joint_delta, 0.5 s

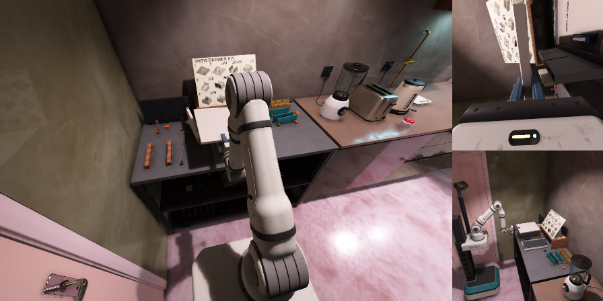R joints -1 41 137 -1 -90 95, 624 17 185, 100 4 2, 2 9 -100, 16. Torso joints 566. Base. Camera 4 133 739, 68 -15 -72, -21 -98 0

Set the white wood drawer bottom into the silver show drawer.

R663523478367495545484
